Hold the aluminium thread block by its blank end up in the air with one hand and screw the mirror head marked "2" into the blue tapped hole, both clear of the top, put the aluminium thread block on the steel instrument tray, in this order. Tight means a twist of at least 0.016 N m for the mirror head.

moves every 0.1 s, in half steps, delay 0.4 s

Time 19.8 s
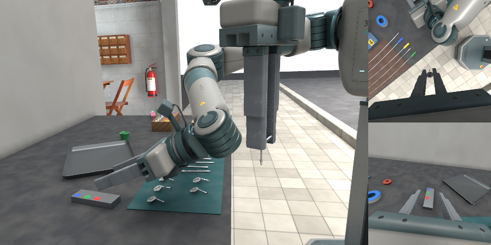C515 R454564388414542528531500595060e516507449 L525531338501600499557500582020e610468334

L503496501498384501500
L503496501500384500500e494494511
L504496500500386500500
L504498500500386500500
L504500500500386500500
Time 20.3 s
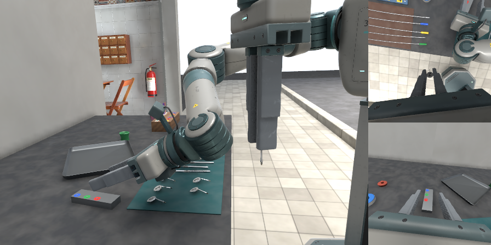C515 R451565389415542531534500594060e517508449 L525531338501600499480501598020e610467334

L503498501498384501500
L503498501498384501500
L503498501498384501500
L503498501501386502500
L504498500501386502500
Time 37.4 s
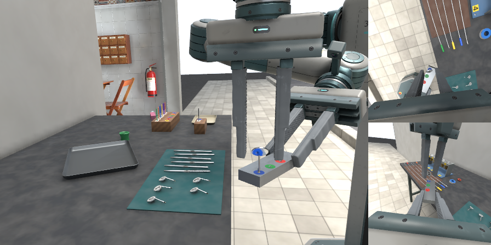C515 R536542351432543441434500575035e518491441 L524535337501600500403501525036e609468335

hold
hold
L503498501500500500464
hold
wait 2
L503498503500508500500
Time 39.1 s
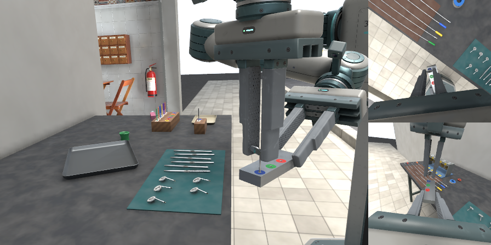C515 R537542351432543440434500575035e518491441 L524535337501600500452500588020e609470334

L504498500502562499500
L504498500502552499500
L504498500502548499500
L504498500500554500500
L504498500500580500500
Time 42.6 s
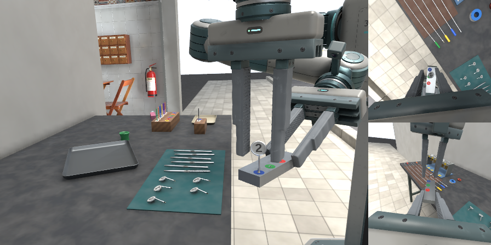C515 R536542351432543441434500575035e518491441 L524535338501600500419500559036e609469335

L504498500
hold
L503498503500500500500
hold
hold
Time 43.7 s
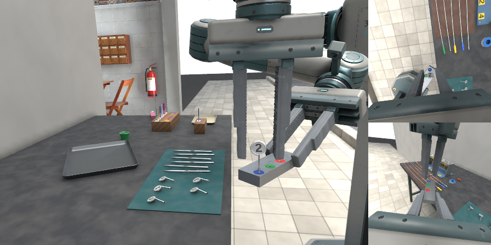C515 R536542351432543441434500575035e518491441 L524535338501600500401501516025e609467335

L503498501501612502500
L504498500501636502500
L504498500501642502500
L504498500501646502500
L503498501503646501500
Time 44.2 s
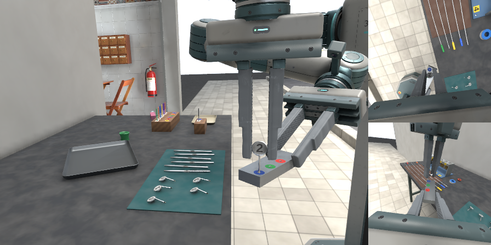C515 R536542351432543440434500575035e518491441 L524535338501600500407501536020e609468335

L503498501502646499500
L503498501502646499500
L503498501502646499500
L504498500503648501500
L504498500503648501500
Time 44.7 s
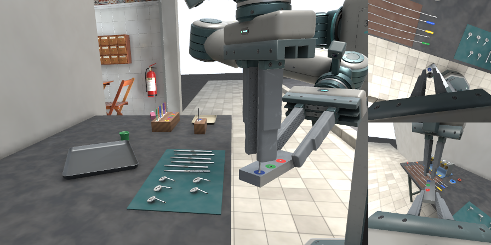C515 R536542351432543440434500575035e518491441 L524535337501600500482500598020e609469334

L504498500503646501500
L503498501502646499500
L503498501502634499500
L503498503500616500500
L505498502500584500500
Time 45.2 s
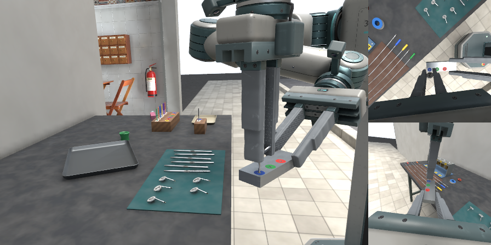C515 R536542351432543440434500575035e518491441 L524535337501600500576499565020e609471334

hold
L504498500499520498516
hold
hold
L503498503500500500500
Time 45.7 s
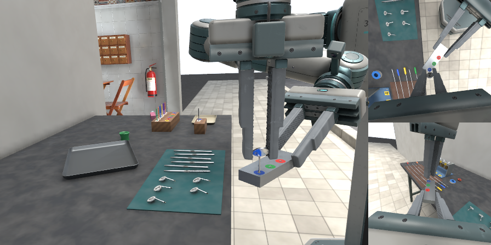C515 R536542351432543440434501575035e518491442 L524535338501600500599500488020e609472334

L503496501500474500500
L503496501500430500500
L503498501500388500500
L503498503498366501500
L503498501498356501500
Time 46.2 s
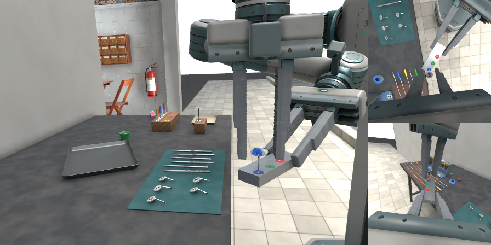C515 R536542351432543441434501575035e518491441 L524535338501600500599499483036e609472334

L503498501498354501500
L503498501498354501500
L503498501498354501500
L503498501498354501500
L503498501498352501500e497490508
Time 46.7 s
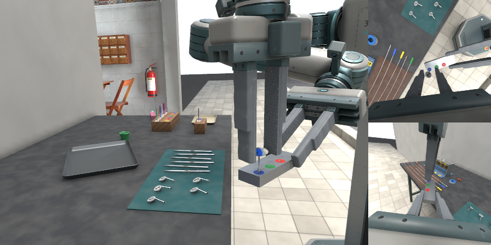C515 R536542351432543441434500575035e518491441 L524535337501600500580499559036e609472334

L503496503498354501500
L503496503498354501500
L503496503500354500500
L503498501500352500500
L502498499500364500500
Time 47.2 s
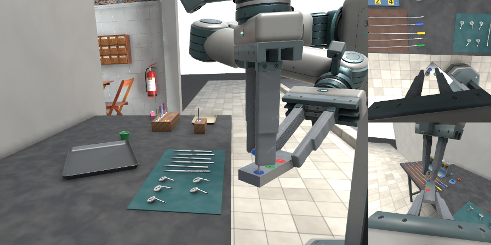C515 R536542351432543441434500575035e518491441 L524536337501600500489500599036e609471334

L503498501498384501500
L503498501498418501500
L503498501498454501500
L503498501500480500500
hold
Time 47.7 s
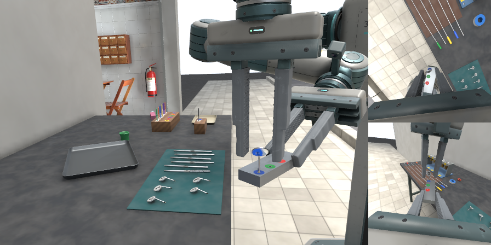C515 R536542351432543441434500575035e518491441 L524535338501600501410500543036e609468335

hold
hold
hold
hold
hold
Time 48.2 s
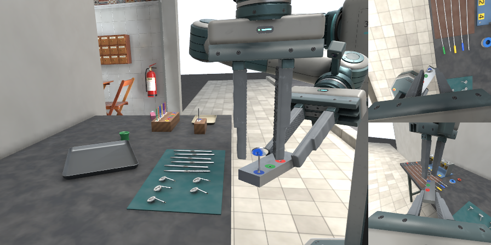C515 R536542351432543441434500575035e518491441 L524535337501600500401501516036e609468335

hold
hold
L503498503500500500464
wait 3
L503498501500524500500
L503498501500570500500
L503500501500612500500
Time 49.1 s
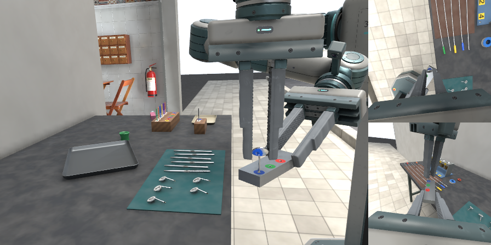C515 R536542351432543441434500575035e518491441 L524535338501600500401501516020e609468335

L505500502503636501500
L505500502503642501500
L505498502503646501500
L503498501503630501500
L503498501502600499500
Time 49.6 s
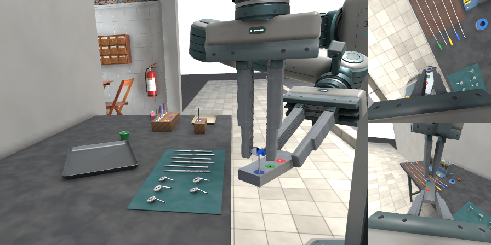C515 R536542351432543441434500575035e518491441 L524535338501600500415501553020e609468335

L503498501500572500500
L503498503500556500500
L505498502500550500500
L505498502502548499500
L504498500502566499500
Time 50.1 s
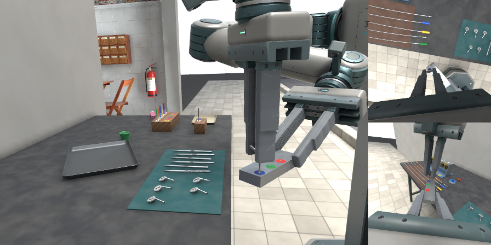C515 R537542351432543441434500575035e518491441 L524535338501600500489500599020e609470335

L504498500502594499500
L503498501502622499500
L503498501502638499500
L504498500502644499500
L504498500502646499500
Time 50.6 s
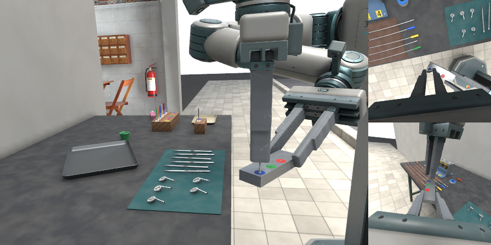C515 R537542351432543440434500575035e518491441 L524535338501600500529500596020e609471335

L504498500502636499500
L504498500502616499500
L504498500502582499500
L504498500500546500500
L504498500500520500516
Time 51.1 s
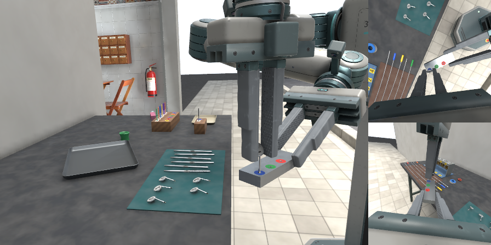C515 R536542351432543440434500575035e518491442 L524535338501600500596499529020e609472334

hold
hold
hold
L501498504500476500500
L501498504499430498500
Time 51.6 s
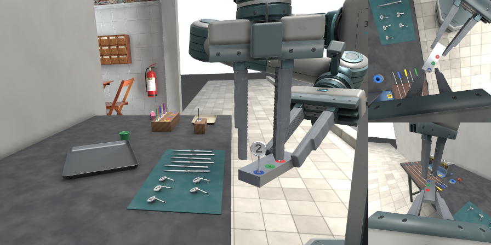C515 R536542351432543440434501575035e518491442 L524535337501600500599499483036e609473334

L503498503499388498500
L503498501497364499500
L503498501498356501500
L503498501498354501500
L503498501498354501500e498494505
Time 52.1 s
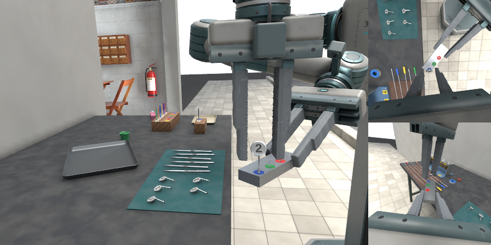C515 R536542351432543441434500575035e518491441 L524535338501600500600499503036e609473334

L503498501498354501500
L503496501498354501500
L503496503498354501500
L504496500498354501500
L504498500498352501500
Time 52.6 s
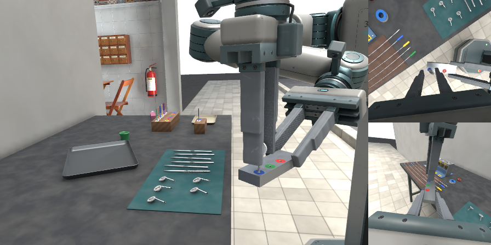C515 R536542351432543441434500575035e518491441 L524536338501600500550499587036e609472335

L503498501498370501500
L503498501500400500500
L501498502500428500500
L503498501500444500500
L503498501498450501500
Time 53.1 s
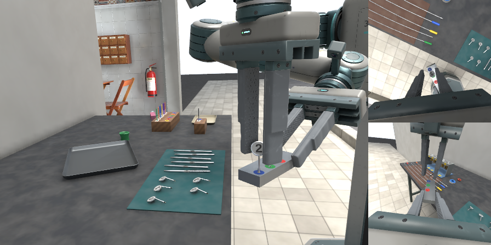C515 R536542351432543441434500575035e518491441 L524535337501600500450500587036e609470334

L503498501498452501500
L503498501500446500500
L503498503500436500500
L503498503500442500500
L503498503500460500500
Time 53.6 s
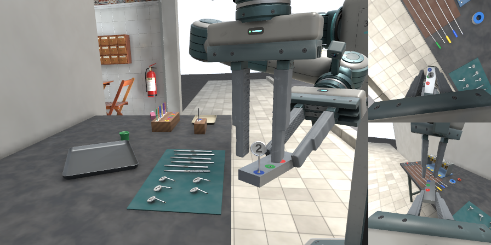C515 R536542351432543441434500575035e518491441 L524536338501600500414500551036e609469335

hold
hold
hold
hold
L503498501500502500464
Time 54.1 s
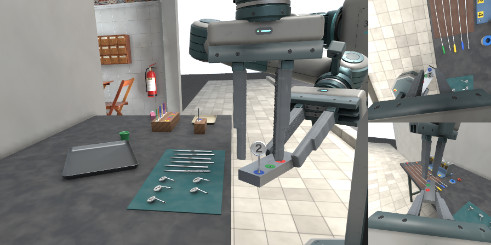C515 R536542351432543441434500575035e518491441 L524536338501600500402500517036e609469335

hold
hold
hold
L504498500500524500500
L504498500500568500500
L504498500500610500500
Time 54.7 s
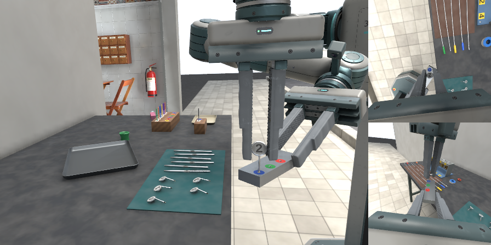C515 R536542351432543440434500575035e518491441 L524536338501600501401501516021e609469335

L503498501501636502500
L503498501501644502500
L503498501503646501500
L503498501503646501500
L503498501502646499500
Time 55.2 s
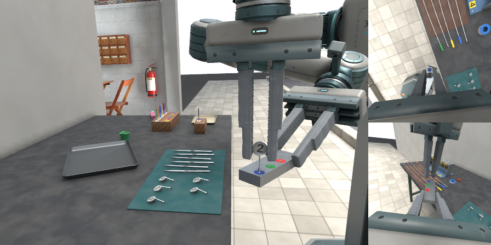C515 R536542351432543440434500575035e518491441 L524536338501600500410501545020e609469335

L503498501503646501500
L503496503503646501500
L503496503503646501500
L505498502502648499500
L504498500502630499500
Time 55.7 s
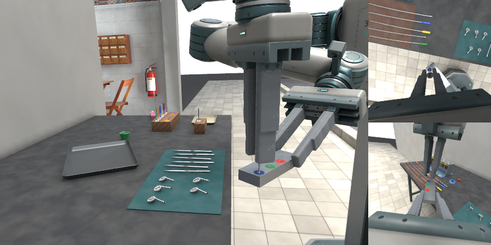C515 R536542351432543441434500575035e518491441 L524536338501600500492500600020e609471335

L503498501502600499500
L503498501502572499500
L503498501502556499500
L505498502500550500500
L505498502500548500500
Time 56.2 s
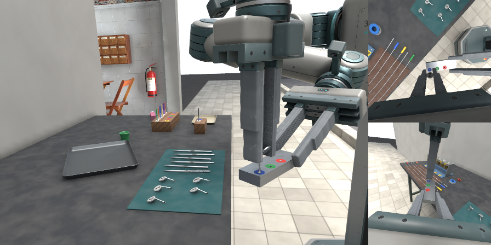C515 R537542351432543440434500575035e518491441 L524536338501600500576499565020e609472334

L504496500500554500500
L504498500502564499500
L503498501500558500500
L503498501500540500500
L503496501499518498516
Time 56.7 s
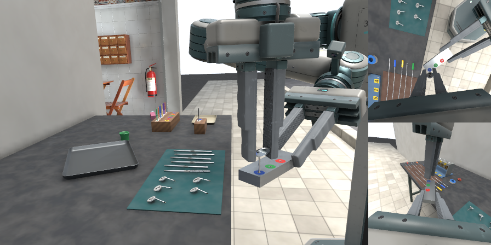C515 R536542351432543440434501575035e518491441 L524536338501600500599499517020e609473334

hold
hold
hold
L503498501500474500500
L503498501498430501500
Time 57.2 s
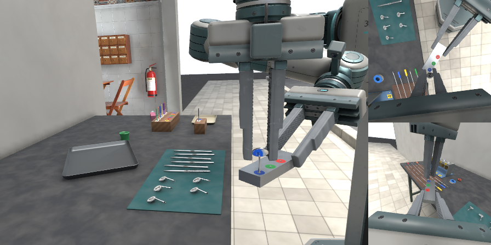C515 R536542351432543440434500575035e518491441 L524536337501600500599499483032e609473334

L503498501498388501500
L503498501498366501500e498494505
L504498500498356501500
L504498500498354501500
L503498503498354501500
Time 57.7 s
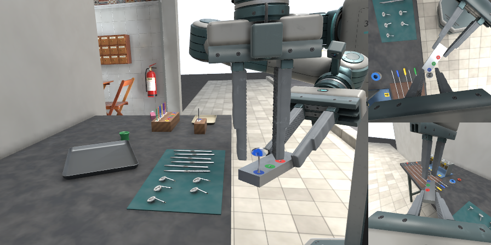C515 R536542351432543441434500575035e518491441 L524536338502600500600498496036e608473335

L503498501498354501500
L503498503498354501500
L503498503498354501500
L503498501498354501500
L503498501498352501500
